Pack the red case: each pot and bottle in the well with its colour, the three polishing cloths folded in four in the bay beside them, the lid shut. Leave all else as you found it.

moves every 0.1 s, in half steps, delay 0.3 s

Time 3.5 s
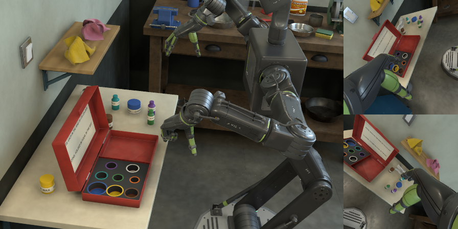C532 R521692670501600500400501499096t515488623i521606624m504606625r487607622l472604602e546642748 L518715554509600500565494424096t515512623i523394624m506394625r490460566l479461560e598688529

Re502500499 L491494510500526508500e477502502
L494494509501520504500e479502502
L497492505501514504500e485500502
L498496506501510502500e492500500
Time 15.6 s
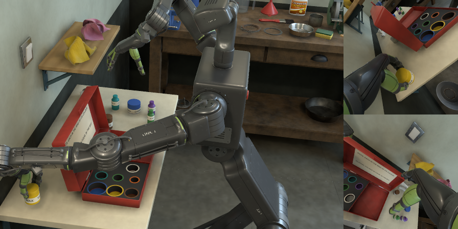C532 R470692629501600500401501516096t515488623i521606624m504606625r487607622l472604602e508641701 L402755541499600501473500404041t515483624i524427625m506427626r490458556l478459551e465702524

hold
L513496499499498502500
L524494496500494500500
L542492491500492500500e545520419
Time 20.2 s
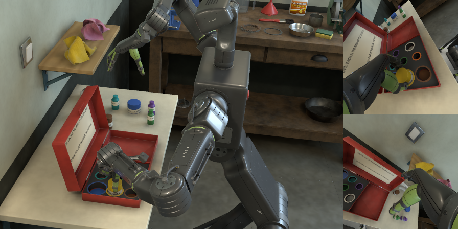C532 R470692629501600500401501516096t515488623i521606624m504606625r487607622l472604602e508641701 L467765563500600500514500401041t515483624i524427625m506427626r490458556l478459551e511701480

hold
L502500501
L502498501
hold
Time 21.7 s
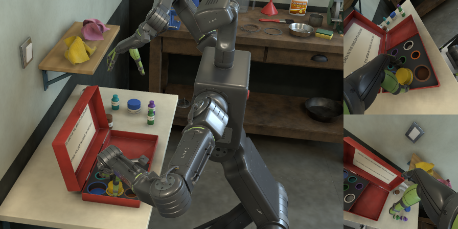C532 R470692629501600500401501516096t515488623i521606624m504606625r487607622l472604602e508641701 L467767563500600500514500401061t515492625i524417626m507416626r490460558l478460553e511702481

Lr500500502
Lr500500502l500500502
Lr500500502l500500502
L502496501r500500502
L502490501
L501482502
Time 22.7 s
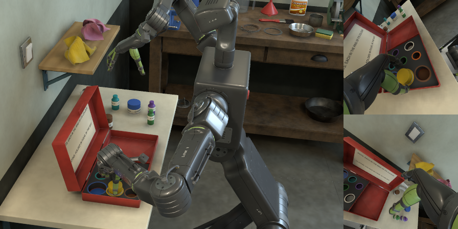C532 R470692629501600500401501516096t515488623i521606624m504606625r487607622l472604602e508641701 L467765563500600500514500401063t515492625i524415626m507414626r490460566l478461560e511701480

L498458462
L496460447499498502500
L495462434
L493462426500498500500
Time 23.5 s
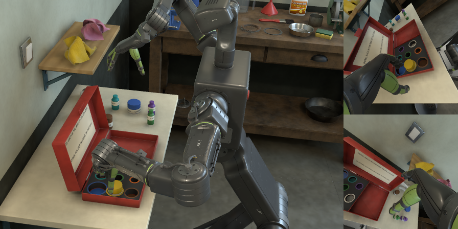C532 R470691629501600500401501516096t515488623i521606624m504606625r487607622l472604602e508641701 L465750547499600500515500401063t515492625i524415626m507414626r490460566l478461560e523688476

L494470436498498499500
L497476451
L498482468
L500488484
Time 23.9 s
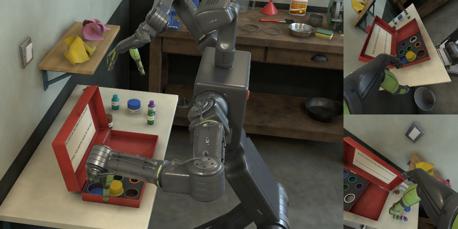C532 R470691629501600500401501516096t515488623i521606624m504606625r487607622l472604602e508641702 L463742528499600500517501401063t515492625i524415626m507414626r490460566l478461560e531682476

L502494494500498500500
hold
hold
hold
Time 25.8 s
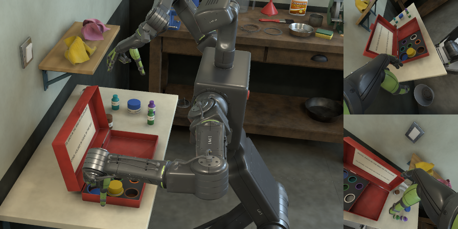C532 R470692629501600500401501516096t515488623i523605624m506606625r489540582l478542588e508641702 L462739522500600500518500402063t515492625i524415626m507414626r490460566l478461560e533681476

R503506511l501500498
R502514523500498500500i500498501r500500497l500501498
R503526542500496500500t500501501i501499501m500498500
R505538557500494500500t500502501i501498501m500497500
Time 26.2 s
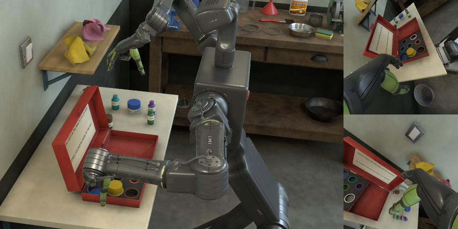C532 R470692629501600500401501516096t515488623i523605624m506606625r490540569l479538562e508641702 L462739522500600500518500402063t515492625i524415626m507414626r490460566l478461560e534681476

R505548572500492500500
R505554580500492500500t500501500i500499500m501500500
R504558584499492502500t500506502i499497501m500497501r500500499l500500499
R504558584499490502500t500503500i500498500m500497500r500501500e559564572
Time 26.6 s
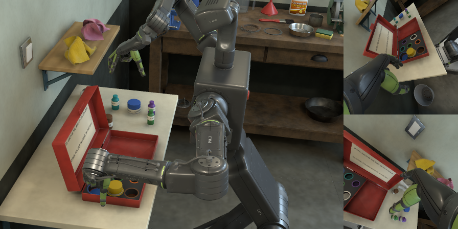C532 R470697637501600500401501514096t515489624i524603625m506604625r490540566l479539560e510646710 L462739522500600500518500402063t515492625i524415626m507414626r490460566l478461560e534681476

R504558584500490500500t500507501m500497500
R504558584500492500500t500500499m500498500r500500501
R506560585502492501500t500499500i500502499m500499500
R506560586502492501500t500499500m500498500
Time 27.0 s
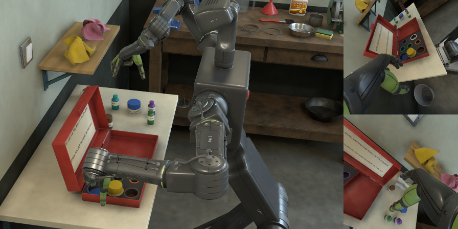C532 R471710654501600500400501507091t515494625i524601626m506601626r490540566l478539559e520660726 L462739522500600500518500402063t515492625i524415626m507414626r490460566l478461560e534681476

R506560586500492500500i500504498
R504558584500492500500t500502500i500504498m500498500
R505558580500490500500i500504498
R504558576501490502500t500504501i500506499m500498500r500500499
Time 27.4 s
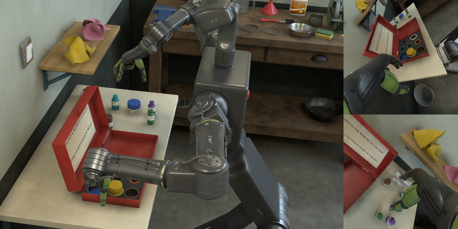C532 R471723672501600500400501501087t515495625i523595627m506599626r490540567l478539559e536675738 L462739522500600500518500402063t515492625i524415626m507414626r490460566l478461560e534681476

R505558568501492502500t500518501i500499500m500491499r500500497l501501499
R505558559500494500500t500502500i501498499m500498500r500500499l500500501
R506556547500492500500t500505500i501500500m500496500l501500500
R505554536500492500500t500492498i500502498m500503500r500500501l500500501
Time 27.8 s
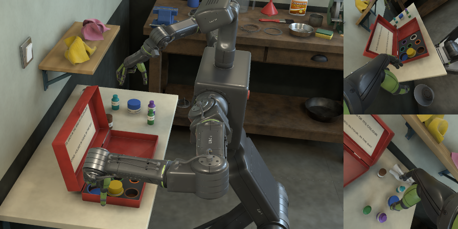C532 R472734687501600500400501494084t515497625i523595627m506597626r490540567l478539559e554686742 L462739522500600500518500402063t515492625i524415626m507414626r490460566l478461560e534681476

R504548530500494500500t500495499i500500499r500500501
R504542524500496500500
R504528518i500498500
R503518511502498501500t500499500i500499500
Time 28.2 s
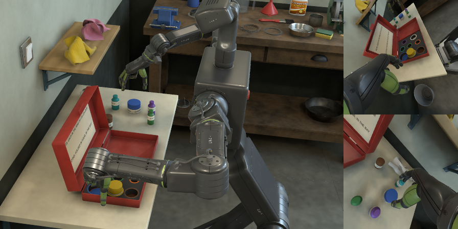C532 R473746699500600500401500488074t515505625i524597627m506592625r490540565l479539559e562690742 L462739522499600500518500402063t515492625i524415626m507414626r490460566l478461560e534681476

hold
hold
R500498500
hold
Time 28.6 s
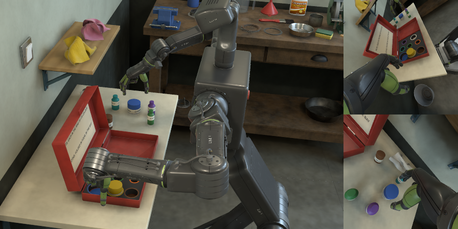C532 R473754703500600500401500486080t515500624i524595626m506594625r490540566l479539560e564691742 L462739522499600500518500402063t515492625i524415626m507414626r490460566l478461560e534681476

Rt500501500i500501500m500499500
R500502500t500505500i500499500m500497500r500500499l500500499
R498506499t500501500i500501500m500499500r499500500l501500500
R498514499t500504500i500498500m500498500r500500499
R497520497t500498500i500499500m500501500r500500501
R497526497
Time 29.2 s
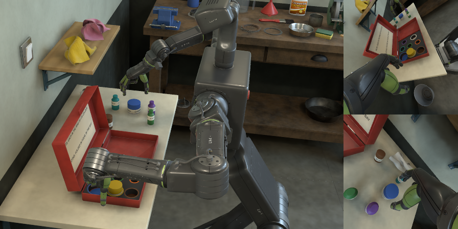C532 R473755704500600500401500486080t515500624i524595626m506594625r490540566l479539560e563691742 L462739522500600500518500402063t515492625i524415626m507414626r490460566l478461560e534681476

R496528499
R498530499
R500528500
R500524500
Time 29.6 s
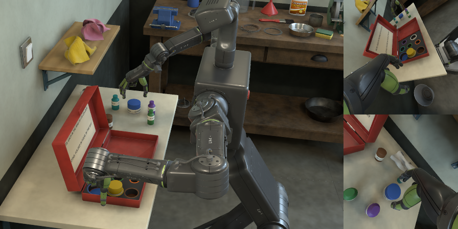C532 R472760703500600500401500486077t515501625i524594626m506593625r490540566l479539560e561691742 L462739522499600500518500402063t515492625i524415626m507414626r490460566l478461560e534681476

R502520501
R502514501
R500508500
R500502500
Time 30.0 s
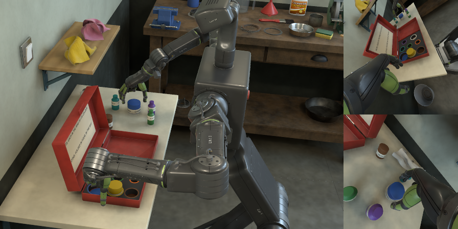C532 R472766703500600500401500486078t515500625i524594626m506593625r490540566l479539560e559692742 L462739522499600500518500402063t515492625i524415626m507414626r490460566l478461560e534681476

R500500500
hold
hold
hold
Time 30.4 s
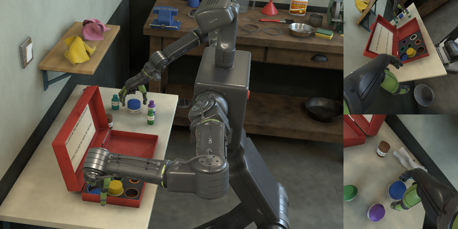C532 R472768703500600500401500486078t515500625i524594626m506593625r490540566l479539560e558692742 L462739522500600500518500402063t515492625i524415626m507414626r490460566l478461560e534681476

hold
hold
R502496501
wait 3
Rt500511500i500489500m500488500
hold
Rt500511500i500490500m500488500
Rt500510500i500490500m500494500
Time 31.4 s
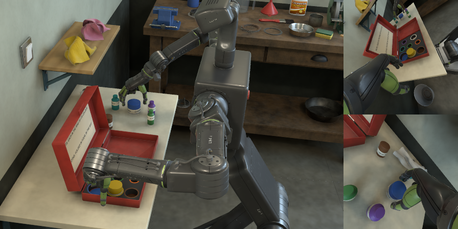C532 R472768703500600500401500486078t515500625i524594626m506593625r490540566l479539560e558692742 L462739522500600500518500402063t515492625i524415626m507414626r490460566l478461560e534681476

Rt500508500i500496500m500495500
Rt500499500i500500499m500499500
Rt501506499i500497499m500496499r500500499l500500499
Rt501514498i499492499m500492498r500500497l500500497
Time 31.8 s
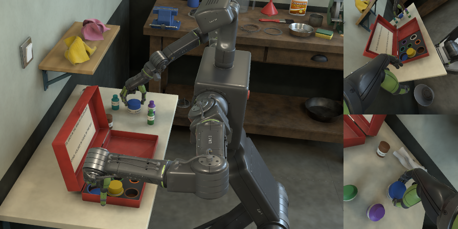C532 R472768703500600500401500486053t515512625i524580626m506580625r490540566l479539560e558692742 L462739522500600500518500402063t515492625i524415626m507414626r490460566l478461560e534681476

Rt501520497i499490499m500490498
Rr500500497l501500497
Rt501521497i499489499m500489498r500500497
Rr500500497l500500498
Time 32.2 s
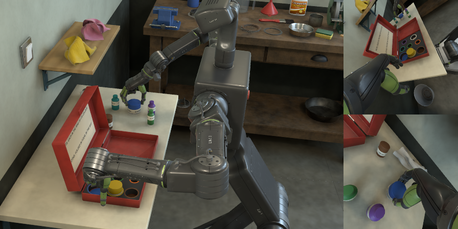C532 R472768703500600500401500486051t515513624i524579625m506579625r490540564l479539558e558692742 L462739522500600500518500402063t515492625i524415626m507414626r490460566l478461560e534681476

Rr500500497l500500498
hold
Rr500501497l500501498
R500496500
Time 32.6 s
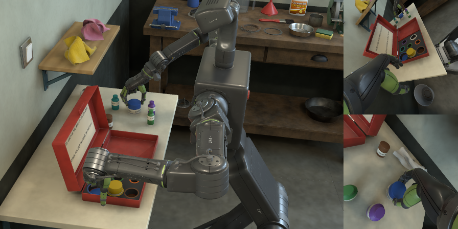C532 R472768703500600500401500486050t515513624i524578625m506578625r490540561l479539555e558692742 L462739522499600500518500402063t515492625i524415626m507414626r490460566l478461560e534681476

R500492500
R500482500r500501498l500501498
R502472501
R502464501
R501458496r499502499
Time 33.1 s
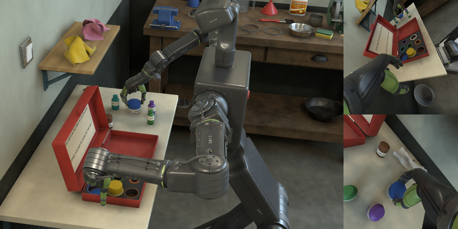C532 R472768703500600500401500486050t515513625i524578625m506578625r490541558l479540553e558692742 L462739522500600500518500402063t515492625i524415626m507414626r490460566l478461560e534681476

R500456485498498499500
R499460473498496499500
R498464454500494500500
R497470435500494500500e463484500 Le502500501
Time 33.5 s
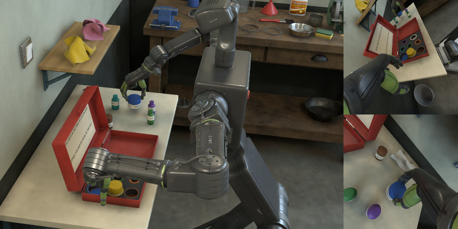C532 R472761703500600500401500486050t515513625i524578625m506578625r490542556l478541551e560691742 L462739522500600500518500402063t515492625i524415626m507414626r490460566l478461560e534681476

R497474420500492500500
R494478414500490500500
R494486407500488500500
R493488405499486502500
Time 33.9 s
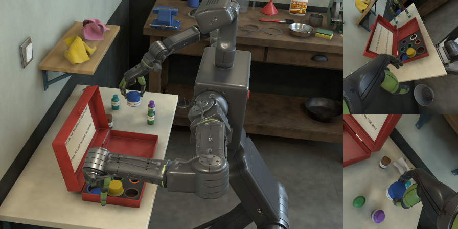C532 R472754695500600500402500482050t515513625i524578625m506578625r490543556l478541551e556690742 L462739522499600500518500402063t515492625i524415626m507414626r490460566l478461560e534681476

R494490401498484499500e405480476
R496494401498484499500e403482469
R494494401499484502500e402486463
R494494401499484502500e401492452
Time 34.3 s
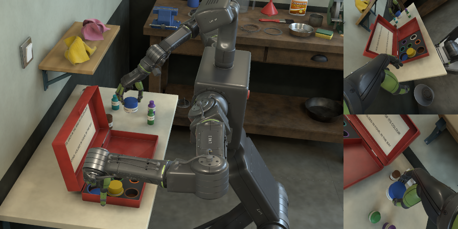C532 R470750674500600500404500473050t515513625i524578625m506578625r490543556l478541551e540686740 L462739522500600500518500402063t515492625i524415626m507414626r490460566l478461560e534681476

R494494399500482500500e401492444
R496496401498482499500e409492438
R496494401498482499500
R496494401500484500500t502522496
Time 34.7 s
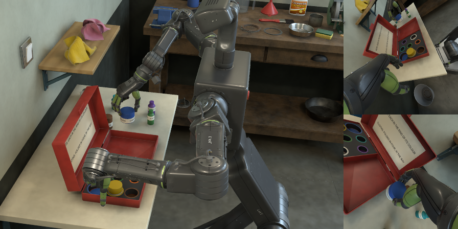C532 R469749653500600500407500462050t515513625i524578625m506578625r490543556l478541551e519683732 L462739522500600500518500402063t515492625i524415626m507414626r490460566l478461560e534682476

R496494401499484502500
R496496401498482501500
R495494403498482501500
R495494405500484500500
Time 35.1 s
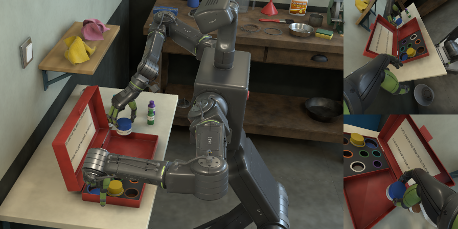C532 R467749634501600500413500452050t515513624i524578625m506578625r490543556l478541551e500682717 L462739522500600500518500402063t515492625i524415626m507414626r490460566l478461560e534682476

R494496409500486500500
R490498414499488502500
R488498422498490501500
R483500431498492501500e478496430
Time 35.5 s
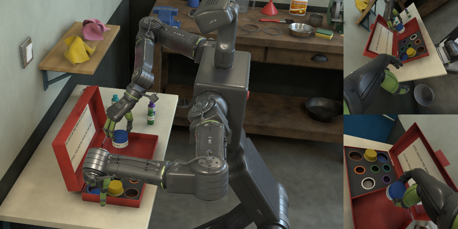C532 R466748610500600500420500440050t515513624i524578626m506579625r490543556l478541551e487682700 L462739522500600500518500402063t515492625i524415626m507414626r490460566l478461560e534682476

R480502437500494500500e481500433
R479502438500494500500e484506436
R479504438
R479504438499496502500
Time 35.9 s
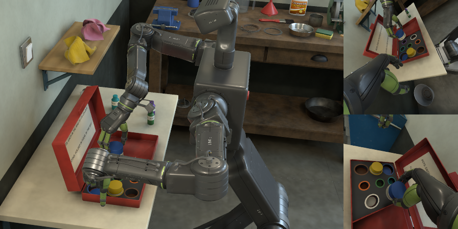C532 R463748594500600500425500434050t515513624i524578626m506579625r490543556l478541551e480682684 L462739522500600500518500402063t515492625i524415626m507414626r490460566l478461560e534681476

R481504441499494502500e492538446
R482504443e495562451 Le500498500
R483508454498498501500e498564454
R485512465499498502500e502552463
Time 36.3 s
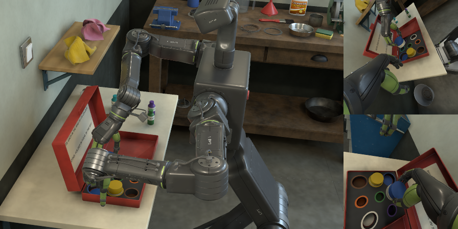C532 R458750578500600500428501431050t515513624i524578626m506579625r490543556l478541551e478684671 L462739522500600500518500402063t515492625i524415626m507414626r490460566l478461560e534681476

R490516477e503544472
R495518486500498500500e505538483
R500520494e505536489
R501518498e505530491
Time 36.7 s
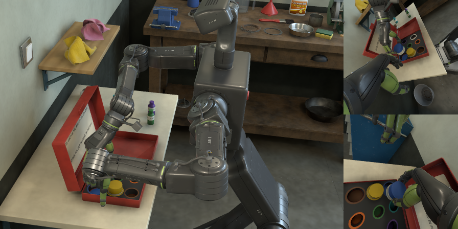C532 R453752568500600500429500429050t515513624i524578626m506579625r490543556l478541551e477696662 L462739522500600500518500402063t515492625i524415626m507414626r490460566l478461560e534681476

R500516500e504524493
R500510500
hold
hold
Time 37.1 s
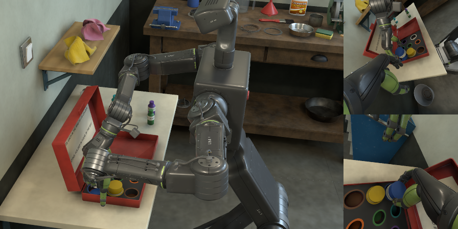C532 R453756565500600500430500428050t515513624i524578626m506579625r490543556l478541551e478703660 L462739522500600500518500402063t515492625i524415626m507414626r490460566l478461560e534681476

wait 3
R503498503
hold
R503496503
R503496503
hold
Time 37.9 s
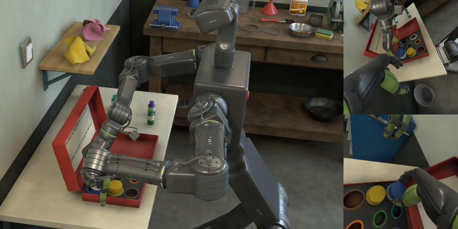C532 R452758565500600500430500429050t515513624i524578626m506579625r490543556l478541551e478705659 L462739522500600500518500402063t515492625i524415626m507414626r490460566l478461560e534681476

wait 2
R502498501
R500498500
R501500498
R501502498
R501504498
R500506500
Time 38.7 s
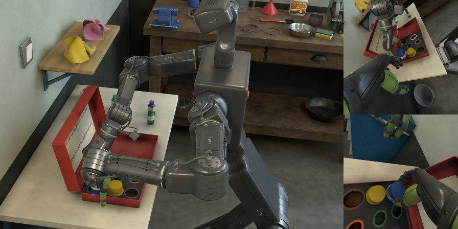C532 R452758565500600500430500429050t515513624i524578626m506579625r490543556l478541551e478705659 L462739522500600500518500402063t515492625i524415626m507414626r490460566l478461560e534681476

R500508500m500488497
R502510501e504516493
R502512501e506524493
R503512503e507526498
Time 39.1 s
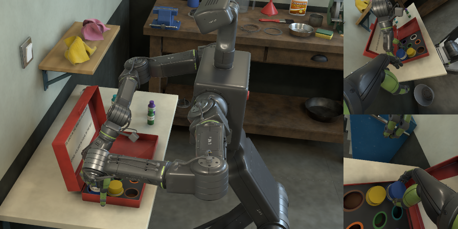C532 R452760564500600500430500429050t515513624i524578626m506579625r490543556l478541551e479706659 L462739522500600500518500402063t515492625i524415626m507414626r490460566l478461560e534681476

R506514502e507524498
R506518502
R508520500t504521497
R504512501
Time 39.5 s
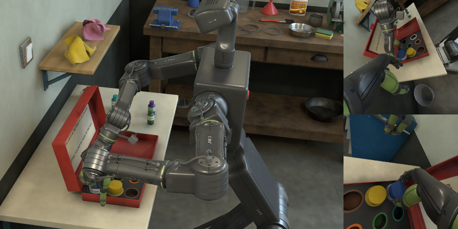C532 R451762564500600500430500429050t514514624i524578625m506579625r490543556l478541551e480710659 L462739522500600500518500402063t515492625i524415626m507414626r490460566l478461560e534681476

R501508502
R501504502
hold
R504498501
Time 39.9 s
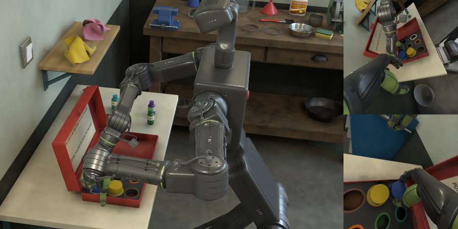C532 R452766564500600500430500429050t515514624i524578626m506579625r490543556l478541551e480713658 L462739522500600500518500402063t515492625i524415626m507414626r490460566l478461560e534681476

hold
hold
hold
Rt501516498i499492499m500491498
